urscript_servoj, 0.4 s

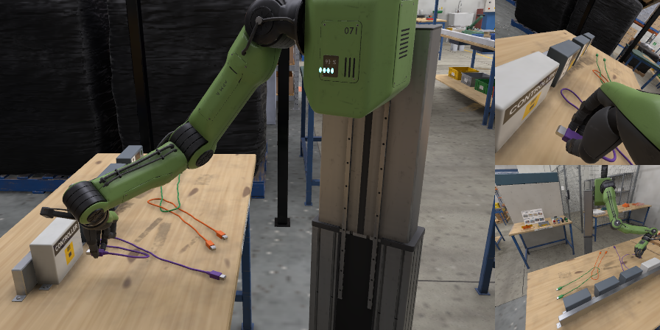R joints 8 33 74 -112 138, 325 -512 75, -2 -16 -99, -86 -50 10, 10, tips 16 32 124, 23 58 126, 8 57 125, -10 43 55. Torso joints 923. Base. Camera 946 330 645, -78 -52 -35, -54 84 -2
servoj([0.1367, 0.5819, 1.2849, -1.9621, 2.4012])
rq_move(228)
set_thumb([0.016, 0.032, 0.124])
set_index([0.023, 0.058, 0.126])
set_middle([0.008, 0.057, 0.125])
set_ring([-0.010, 0.043, 0.055])
set_torso([0.923])
set_base([0.000, 0.000, 0.0000])

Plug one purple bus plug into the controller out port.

servoj([0.1365, 0.5820, 1.2884, -1.9649, 2.4016])
rq_move(255)
set_thumb([0.018, 0.058, 0.113])
set_index([0.021, 0.044, 0.120])
set_middle([0.005, 0.042, 0.118])
set_ring([-0.010, 0.043, 0.056])
set_torso([0.912])
